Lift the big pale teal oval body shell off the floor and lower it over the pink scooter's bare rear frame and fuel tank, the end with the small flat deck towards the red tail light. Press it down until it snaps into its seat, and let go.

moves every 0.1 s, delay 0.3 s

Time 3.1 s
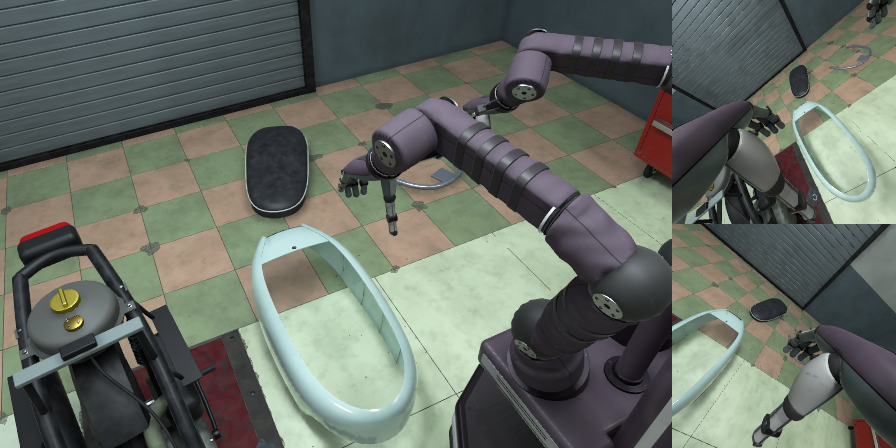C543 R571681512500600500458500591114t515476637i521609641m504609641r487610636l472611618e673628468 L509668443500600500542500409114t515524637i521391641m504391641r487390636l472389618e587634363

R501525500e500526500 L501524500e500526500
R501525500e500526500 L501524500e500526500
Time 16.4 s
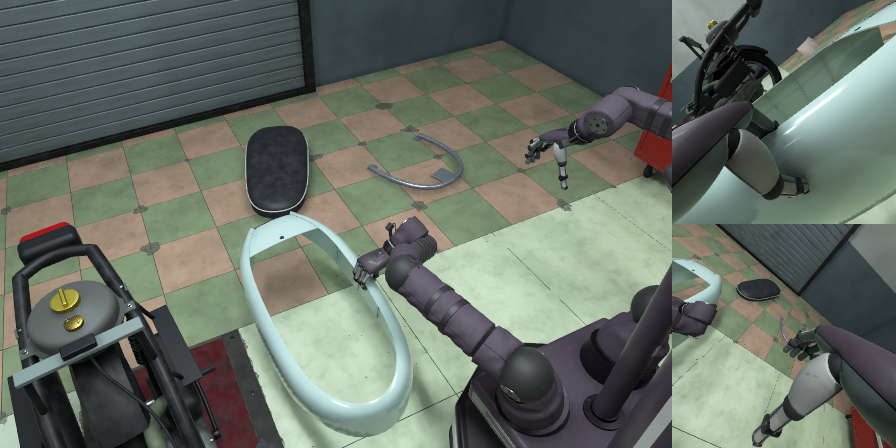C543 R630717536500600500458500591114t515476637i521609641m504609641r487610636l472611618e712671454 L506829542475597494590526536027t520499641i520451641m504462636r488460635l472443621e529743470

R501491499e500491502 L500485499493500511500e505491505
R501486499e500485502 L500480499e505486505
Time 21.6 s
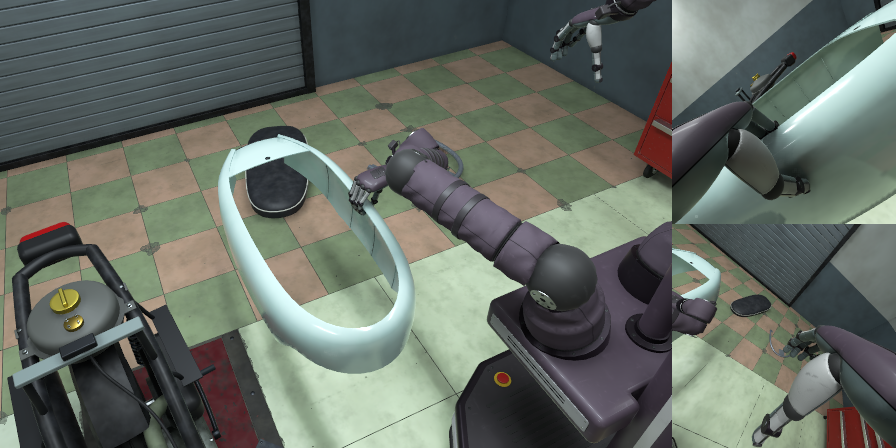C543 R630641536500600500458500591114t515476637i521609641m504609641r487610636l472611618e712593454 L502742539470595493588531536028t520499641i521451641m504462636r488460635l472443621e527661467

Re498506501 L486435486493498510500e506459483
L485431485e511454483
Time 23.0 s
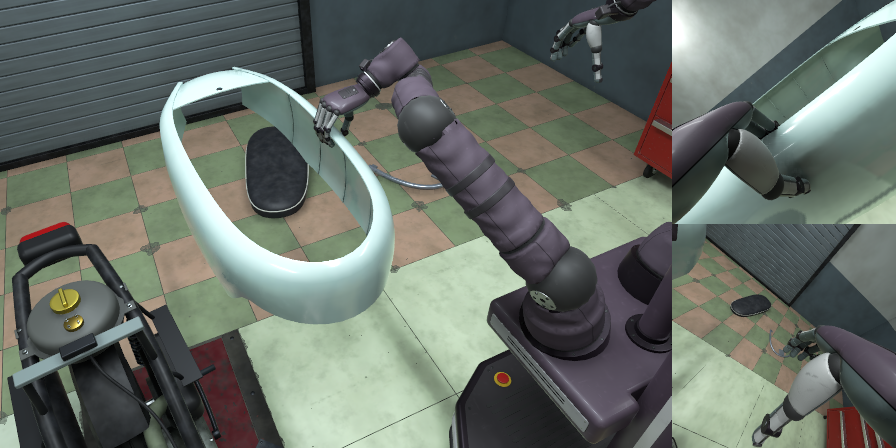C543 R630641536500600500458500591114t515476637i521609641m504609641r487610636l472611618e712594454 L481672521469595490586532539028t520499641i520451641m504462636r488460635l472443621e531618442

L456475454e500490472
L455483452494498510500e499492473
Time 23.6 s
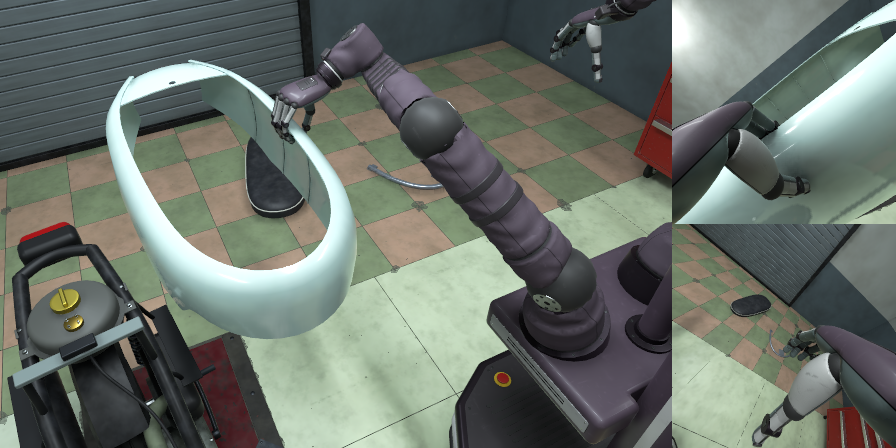C543 R629641536500600500458500591114t515476637i521609641m504609641r487610636l472611618e712595454 L458660500469595489585532541028t520499641i521451641m504462636r488460635l472443621e530612426

L455492451494498510500e496500483
L455491451e495502485
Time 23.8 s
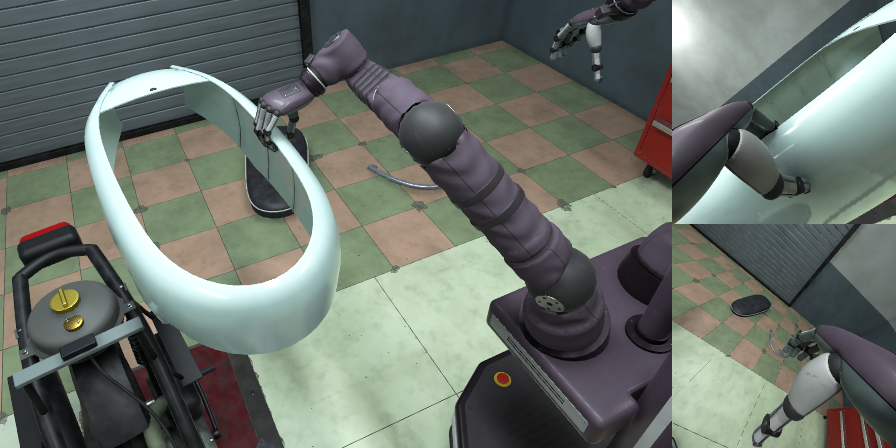C543 R629641535500600500458500591114t515476637i521609641m504609641r487610636l472611618e712594454 L449660492469594489585533541028t521499641i521451641m504462636r488460635l472443621e529611422

L454491450e493503488
L454491450493499510500e492505490
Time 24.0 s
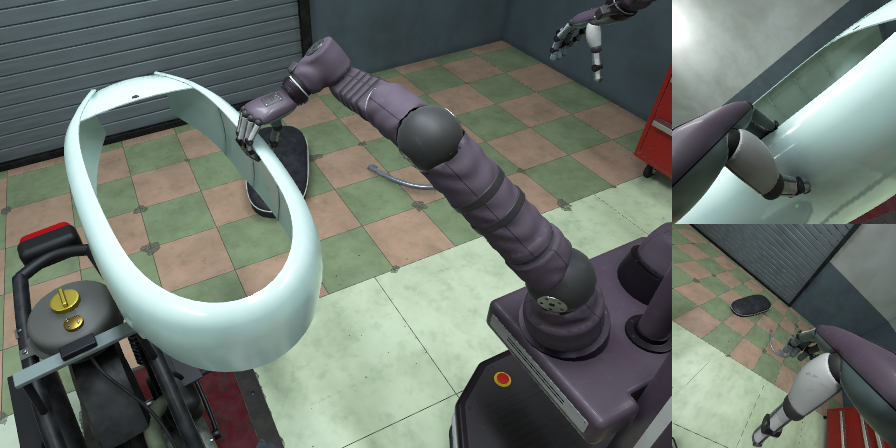C543 R629641536500600500458500591114t515476637i521609641m504609641r487610636l472611618e712595454 L441660484469594488585533542028t520499641i521451641m504462636r488460635l472443621e528611418

L454492450493498510500e490507492
L454492451e488510494
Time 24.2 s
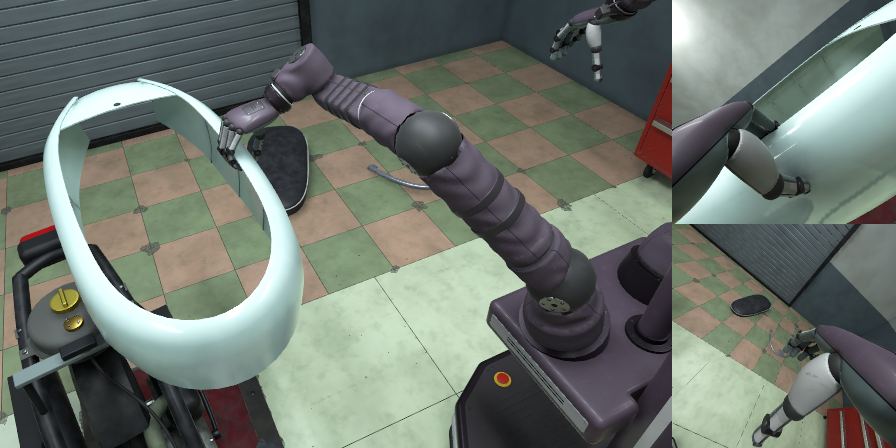C543 R629641536500600500458500591114t515476637i521609641m504609641r487610636l472611618e712595454 L432660477469594488584533543028t521499641i521451641m504462636r488459635l472443621e527612415

L454492451e486512495
L454492451e484515496
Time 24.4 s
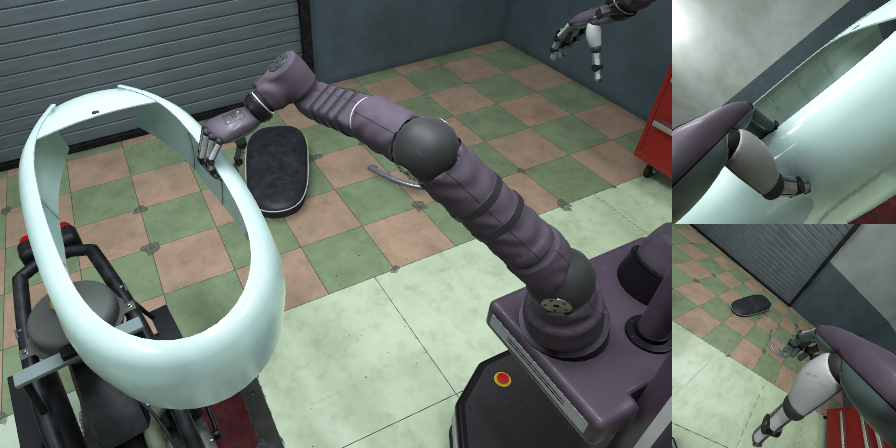C543 R629641535500600500458500591114t515476637i521609641m504609641r487610636l472611618e712595454 L423660468470594487584533543028t521499641i521451641m504462636r488459635l472443621e525613413

L454494451494499510500e482518498
Re499497501 L455501452e479521499
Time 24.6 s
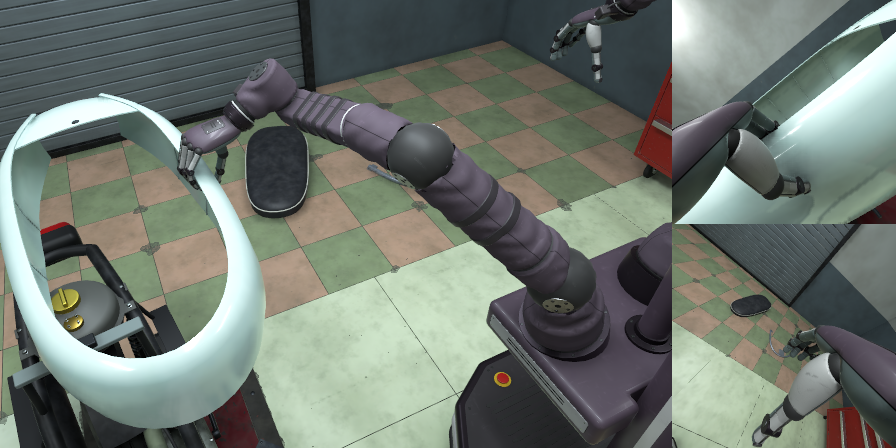C543 R629641536500600500458500591114t515476637i521609641m504609641r487610636l472611618e712595454 L415660461470594487584533544028t521499641i521451641m504462636r488459635l472443621e523615412

L457510454493499511500e478524499
Re500495501 L463522460493499511500e478524498
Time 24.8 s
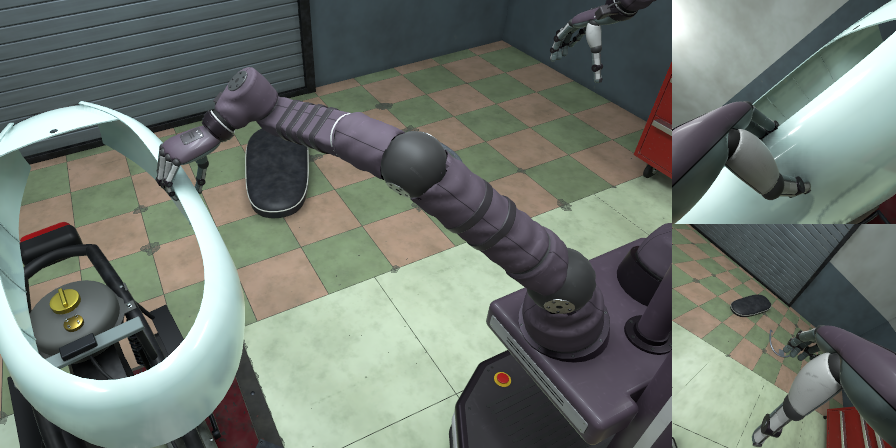C543 R629641535500600500458500591114t515476637i521609641m504609641r487610636l472611618e712595454 L406661453470595487584533544028t521499641i521451641m504462636r488459635l472443621e520619411

L469533466e480524498
Re501494501 L478539476e483520497
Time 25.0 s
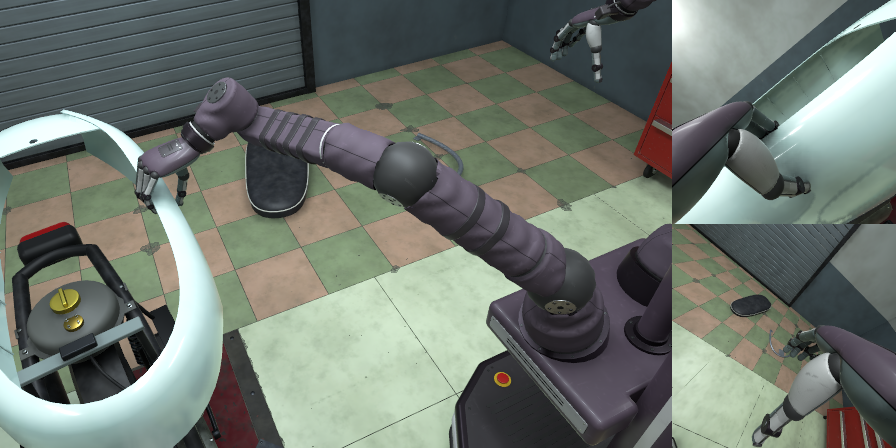C543 R629641535500600500458500591114t515476637i521609641m504609641r487610636l472611618e712595454 L398664445470595487584533544028t521499641i521451641m504462636r488459635l472443621e517623411

L486542484e486517498
Re500494501 L493539492e488512498
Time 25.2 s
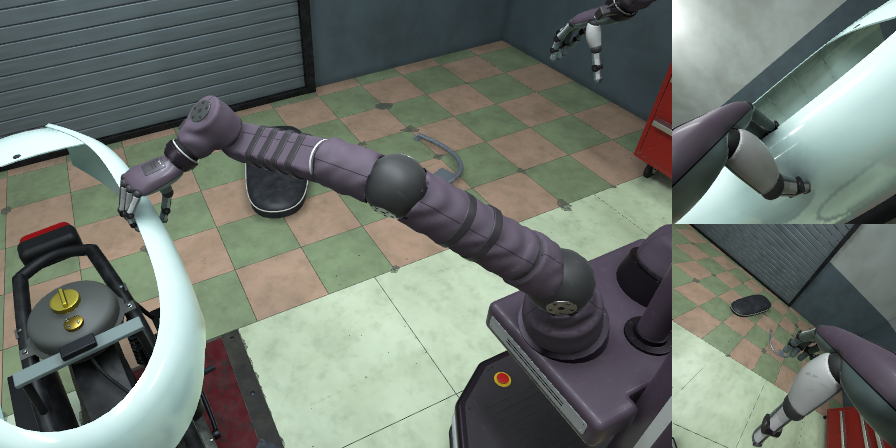C543 R629641535500600500458500591114t515476637i521609641m504609641r487610636l472611618e712596454 L392670439470594486583533545028t521499641i521451641m504462636r488459635l472443621e514628410

L498534497494500510500e490511500
Re500494501 L500527498e492508501
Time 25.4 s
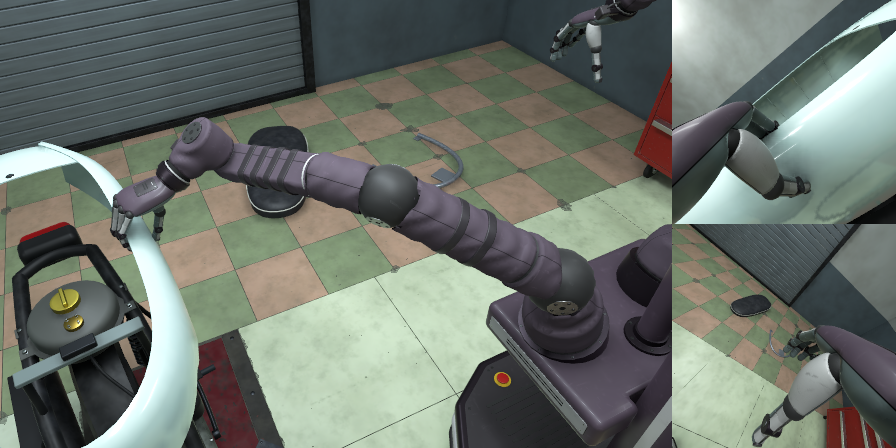C543 R629641535500600500458500591114t515476637i521609641m504609641r487610636l472611618e712596454 L388679436470594486583533545028t521499641i521451641m504462636r488459635l472443621e511631409

L501521498e493508502
Re500495501 L501513499e494506503
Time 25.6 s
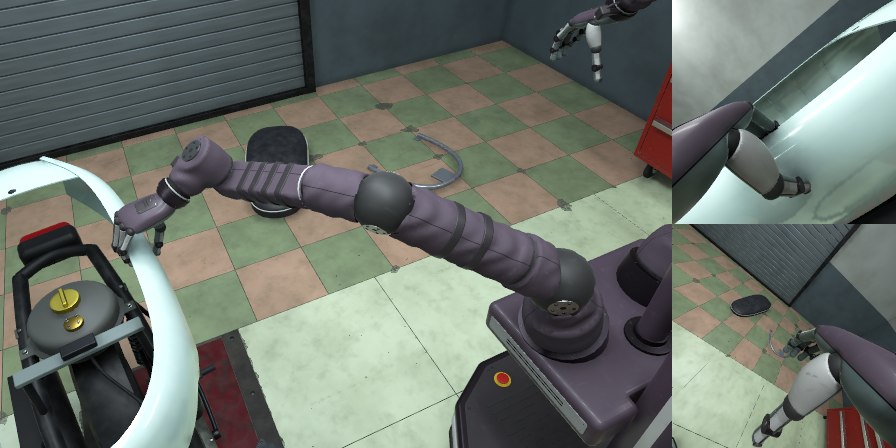C543 R629641536500600500458500591114t515476637i521609641m504609641r487610636l472611618e712595454 L388687436470594486583533545028t521499641i521451641m504462636r488459635l472443621e510633408

L501507499e494506504
Re499496501 L500500499e495503504
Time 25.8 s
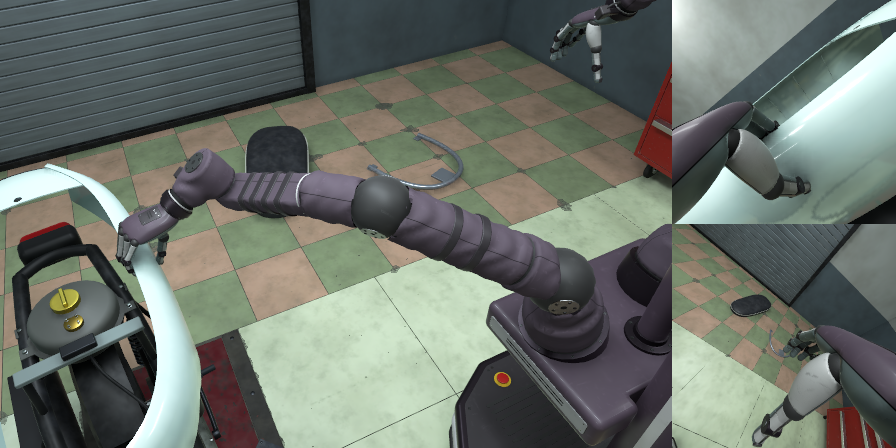C543 R629641536500600500458500591114t515476637i521609641m504609641r487610636l472611618e712595454 L388693436469594487583533545028t521499641i521451641m504462636r488459635l472443621e509634408

Le496502505
hold
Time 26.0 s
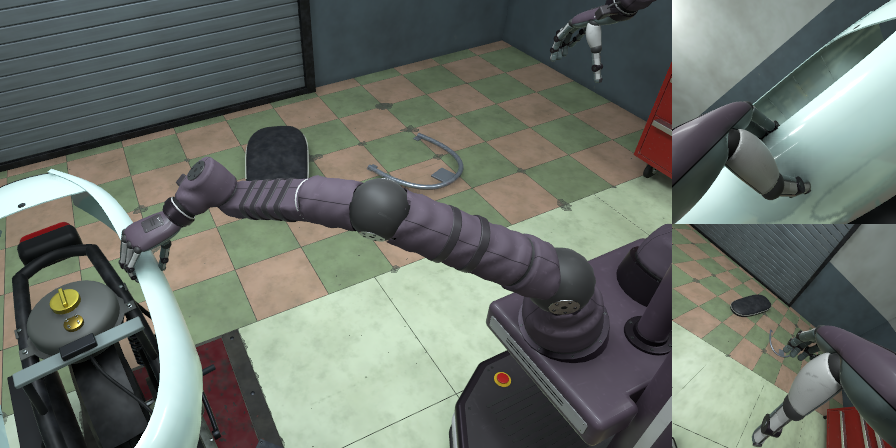C543 R629641536500600500458500591114t515476637i521609641m504609641r487610636l472611618e712595454 L388696436469594487583533545028t521499641i521451641m504462636r488459635l472443621e509635408

L501491499
hold
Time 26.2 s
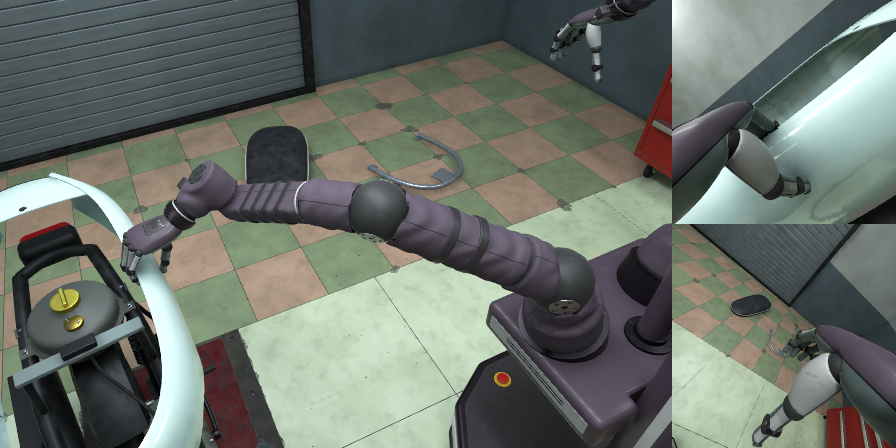C543 R629641536500600500458500591114t515476637i521609641m504609641r487610636l472611618e712595454 L388697436469594487583534545028t521499641i521451641m504462636r488459635l472443621e509636408

hold
L501495498492499509500
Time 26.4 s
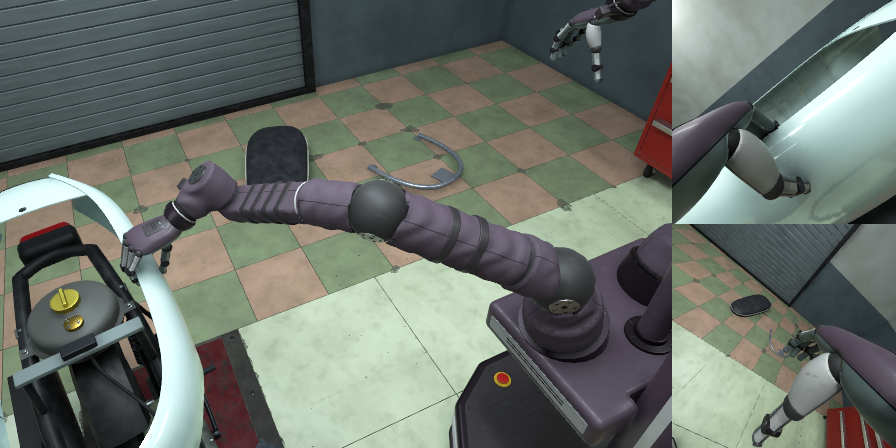C543 R629641536500600500458500591114t515476637i521609641m504609641r487610636l472611618e712595454 L388698436469594487583534545028t521499641i521451641m504462636r488459635l472443621e509636408

L501500497
L502507497
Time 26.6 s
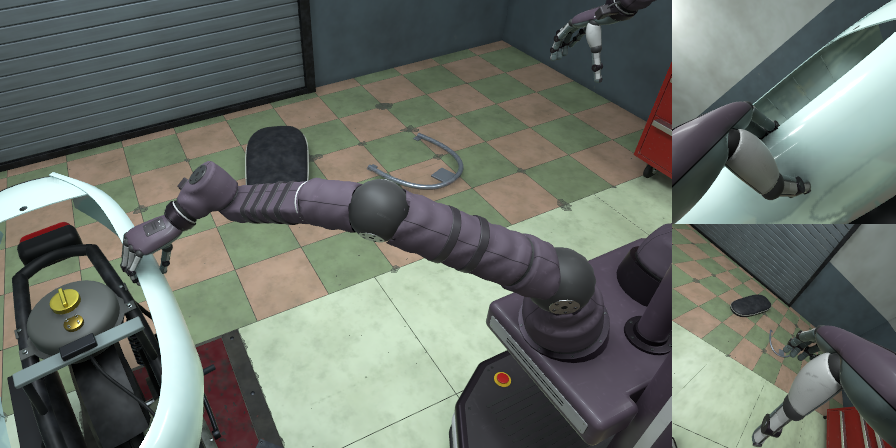C543 R629641535500600500458500591114t515476637i521609641m504609641r487610636l472611618e712595454 L388698436469594487583534545028t521499641i521451641m504462636r488459635l472443621e509636408

L502513497492500509500
L502519497
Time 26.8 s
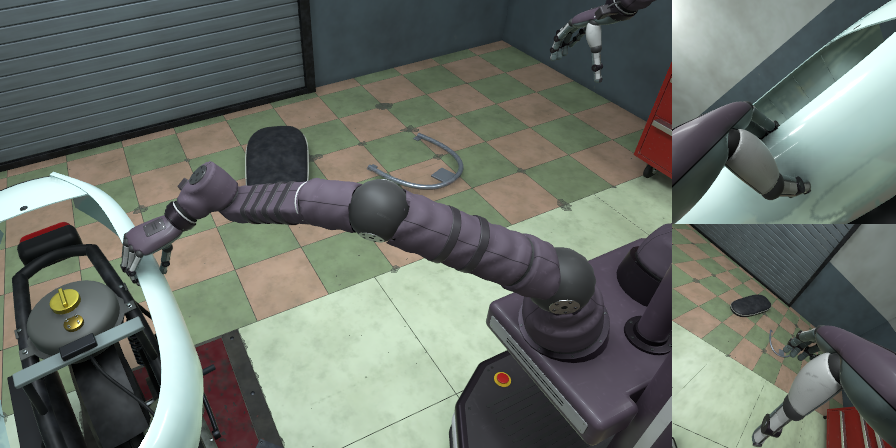C543 R629641535500600500458500591114t515476637i521609641m504609641r487610636l472611618e712595454 L388698435469594486583534545028t521499641i521451641m504462636r488459635l472443621e509636408

L501523497492500509500
L501526498
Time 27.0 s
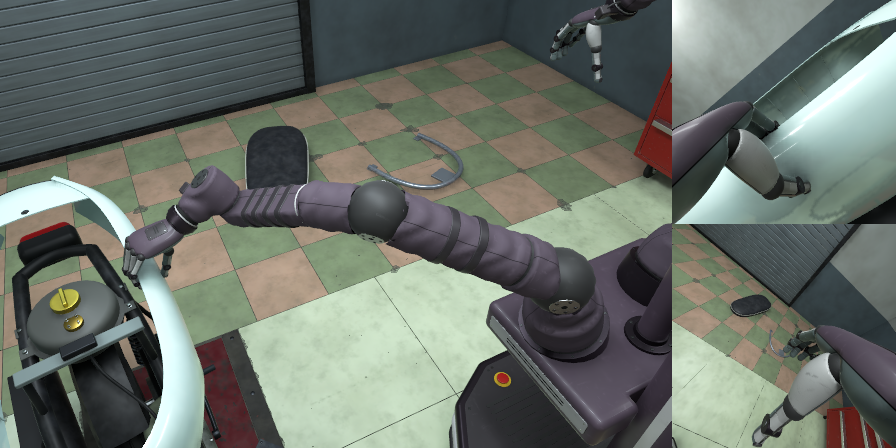C543 R629641535500600500458500591114t515476637i521609641m504609641r487610636l472611618e712595454 L388702435468594486582535545028t521499641i521451641m504462636r488459635l472443621e508637407

L501527499
L501528499
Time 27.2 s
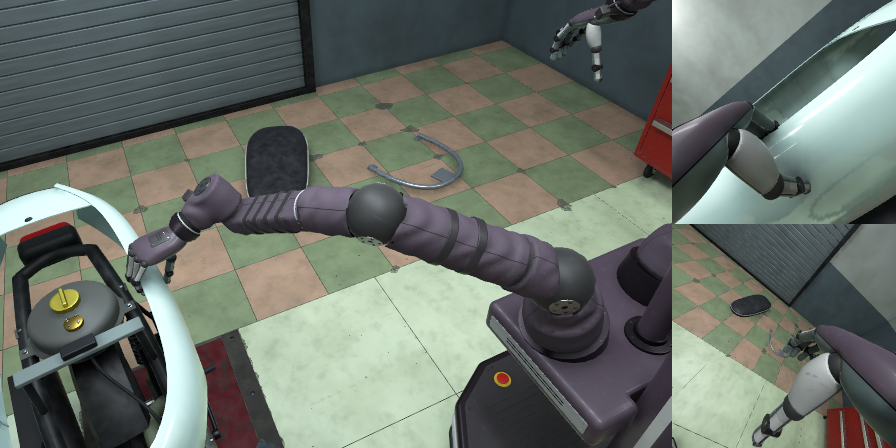C543 R629641535500600500458500591114t515476637i521609641m504609641r487610636l472611618e712595454 L388707435468594485583535544028t521499641i521451641m504462636r488459635l472443621e507638407

L500526499
L500522499
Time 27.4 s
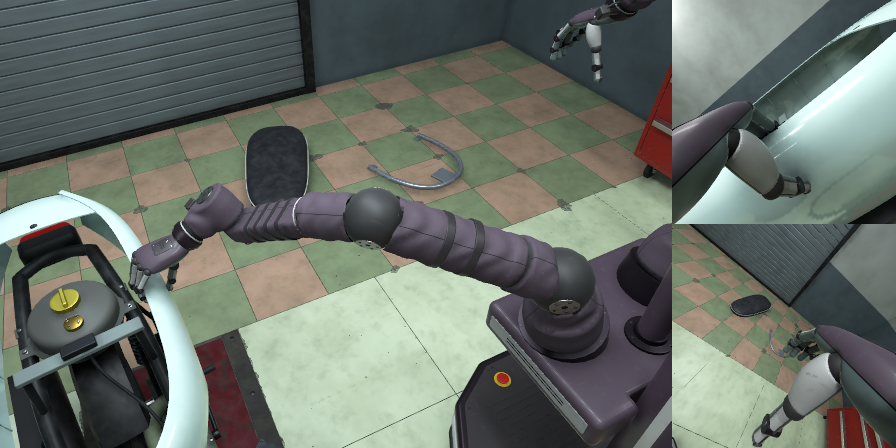C543 R629641536500600500458500591114t515476637i521609641m504609641r487610636l472611618e712595454 L388713435468594485583535544028t521499641i521451641m504462636r488459635l472443621e506641408

L500517498
L501511499
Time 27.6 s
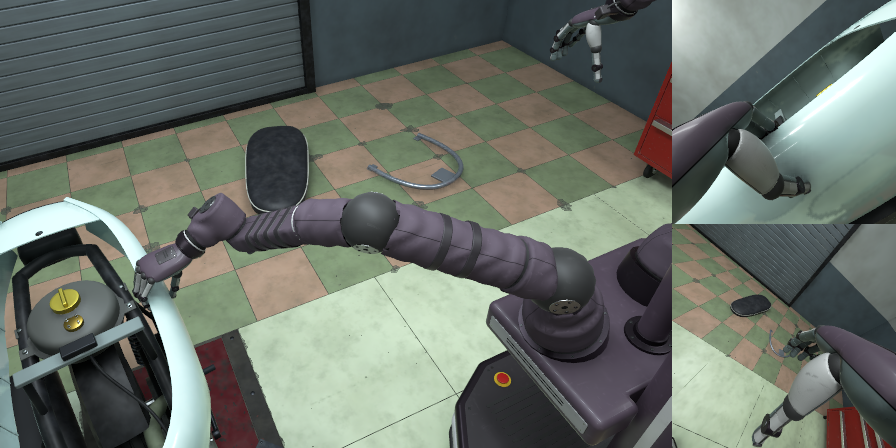C543 R629641536500600500458500591114t515476637i521609641m504609641r487610636l472611618e712595454 L388720435468594485583535544028t521499641i521451641m504462636r488459635l472443621e505644408

L501506499
L501501499
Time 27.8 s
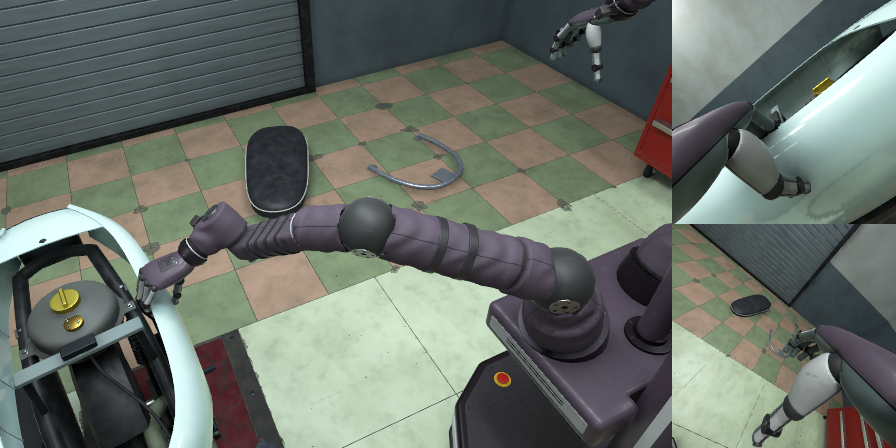C543 R629641536500600500458500591114t515476637i521609641m504609641r487610636l472611618e712595454 L388724435468594485583535544028t521499641i521451641m504462636r488459635l472443621e504646409

hold
L501498498
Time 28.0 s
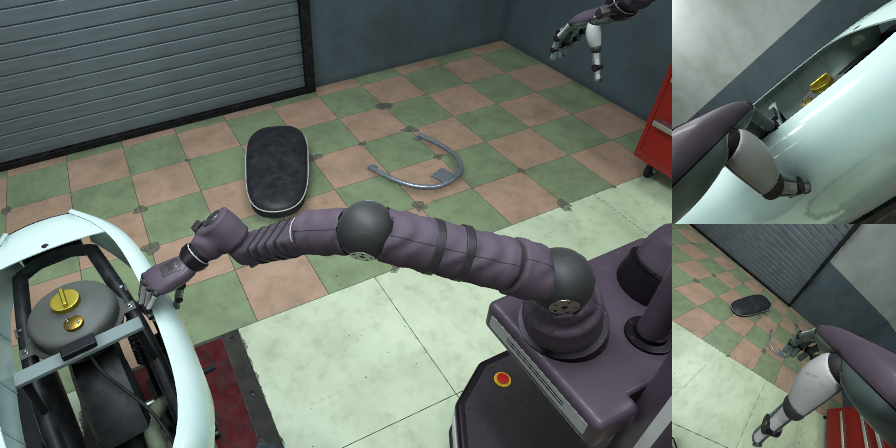C543 R629641535500600500458500591114t515476637i521609641m504609641r487610636l472611618e712595454 L388726435468594485583535544028t521499641i521451641m504462636r488459635l472443621e504647409

hold
hold
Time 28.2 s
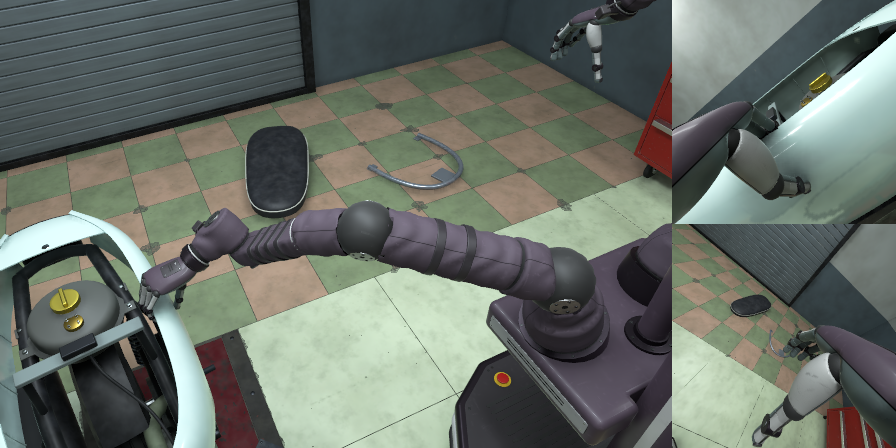C543 R630641536500600500458500591114t515476637i521609641m504609641r487610636l472611618e712595454 L388726435468594485583535544028t521499641i521450641m504462636r488459635l472443621e504648409

hold
L500497497
L500497496493499509500
hold
L500498496
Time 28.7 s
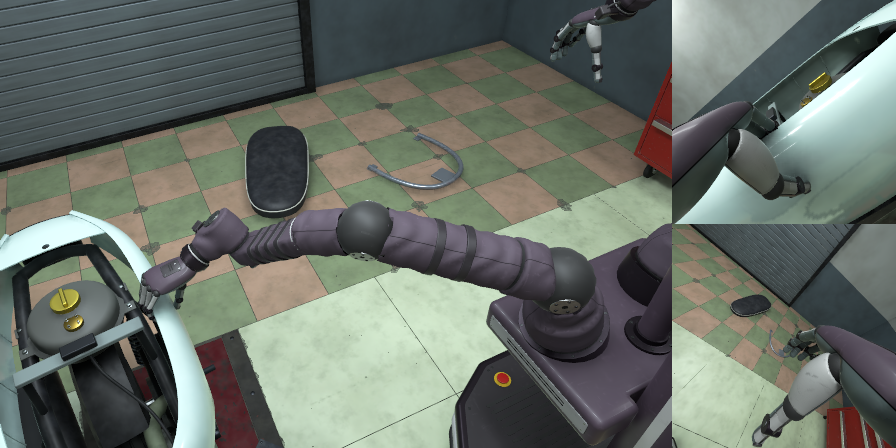C543 R629641535500600500458500591114t515476637i521609641m504609641r487610636l472611618e712595454 L388726435468594485583535544028t521499641i521451641m504462636r488459635l472443621e504648409

L500501496
L500504497
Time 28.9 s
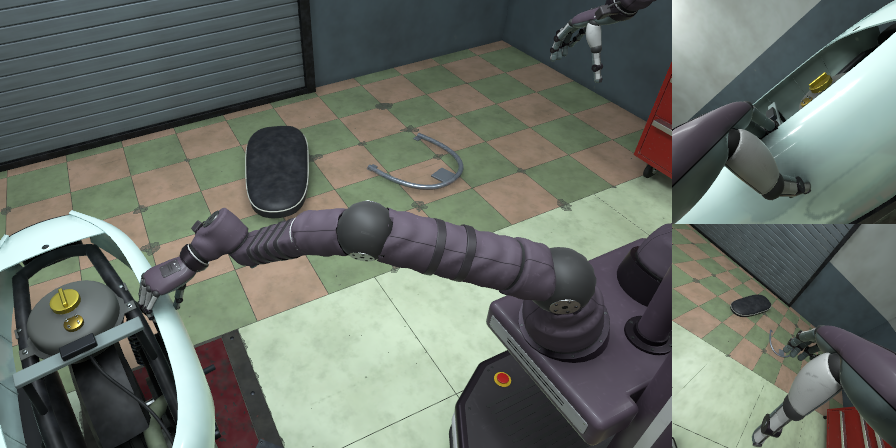C543 R629641535500600500458500591114t515476637i521609641m504609641r487610636l472611618e712595454 L388726435468594485583535544028t521499641i521450641m504462636r488459635l472443621e504648409

L501508497
L501512497e497512500
L501517497
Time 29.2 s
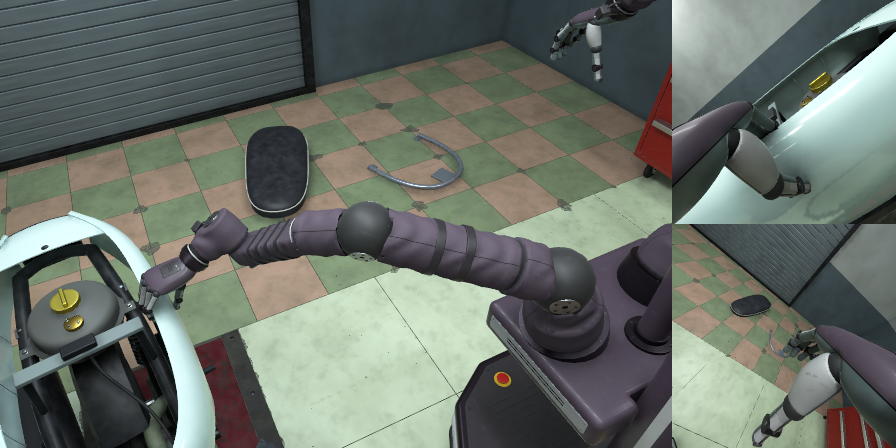C543 R630641536500600500458500591114t515476637i521609641m504609641r487610636l472611618e712595454 L388727435468594485583535544028t521499641i521450641m504462636r488459635l472443621e504648409

L501520497
L501523497
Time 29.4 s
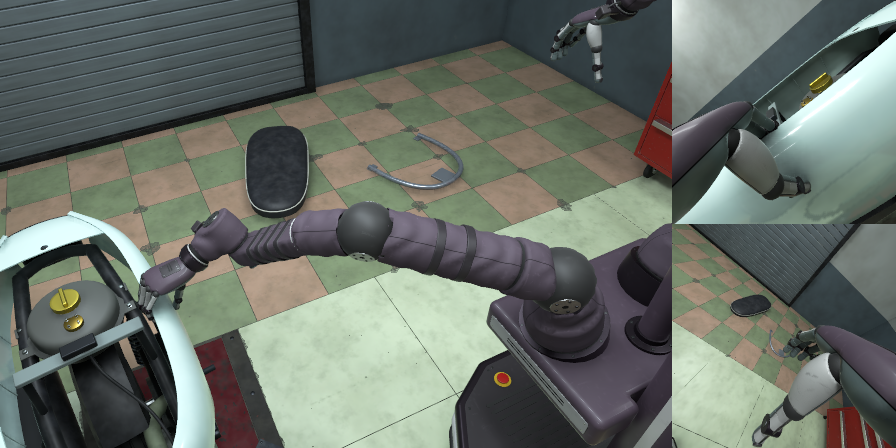C543 R630641535500600500458500591114t515476637i521609641m504609641r487610636l472611618e712595454 L388726435468593485583536544029t521499641i521450642m504462636r488459635l472442621e504649409

L501525496
hold
